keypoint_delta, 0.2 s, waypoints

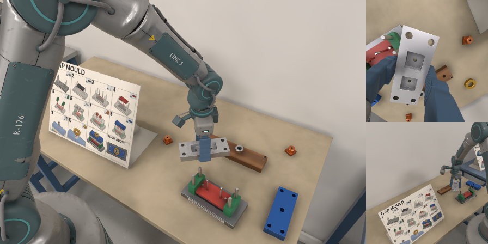R 20 620 561, -2 99 11, -11 -11 99, 58. Base. Camera 758, -4 69 72, 100 6 0

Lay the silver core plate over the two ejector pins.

R508492477494499507517502489 B500500500
